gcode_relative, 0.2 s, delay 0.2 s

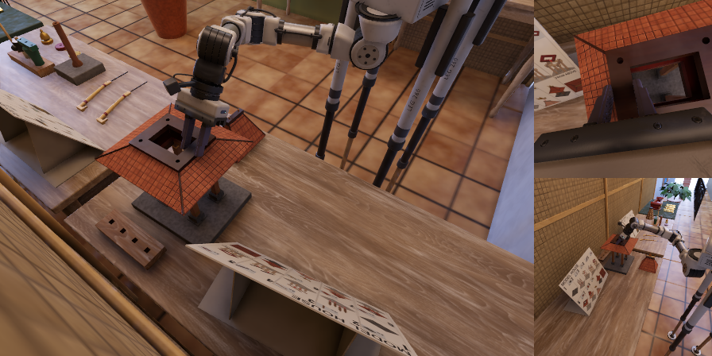R 840 -54 274, 53 13 -84, 24 -97 0, 31. Base. Camera 1051 418 776, -43 -45 -78, -73 69 0

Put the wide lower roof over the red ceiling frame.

G91 G1 X0.3 Y0.1 Z-1.9 A0.0 B0.0 C0.0 S0.0
